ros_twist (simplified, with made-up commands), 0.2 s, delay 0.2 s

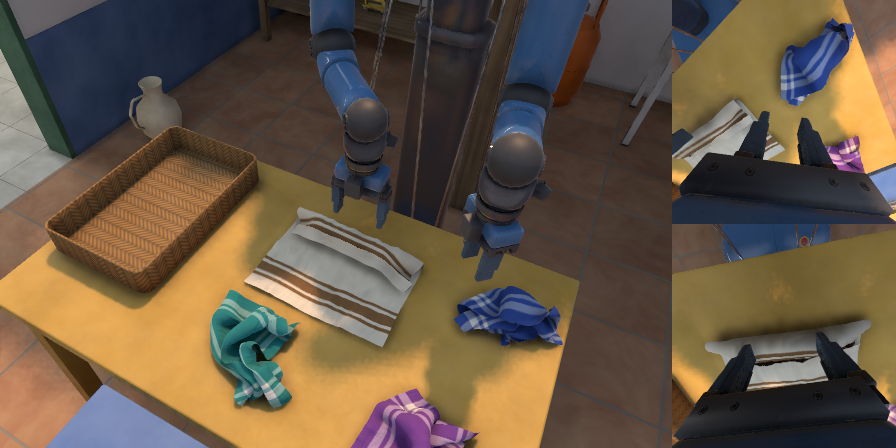R 343 0 88, 0 0 -100, -3 100 0, 85. L 409 253 151, 0 -1 -100, 72 70 -1, 41. Base. Camera 1006 291 810, -61 -32 -72, -48 88 2

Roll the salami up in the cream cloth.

right_twist: {linear: {x: 0.000, y: 0.000, z: -0.003}, angular: {x: 0.00, y: 0.00, z: 0.00}}
right_gripper: {position: 0.085}
left_twist: {linear: {x: 0.000, y: 0.002, z: -0.001}, angular: {x: 0.00, y: 0.00, z: 0.01}}
left_gripper: {position: 0.041}
cmd_vel: {linear: {x: 0.000, y: 0.000}, angular: {z: 0.00}}
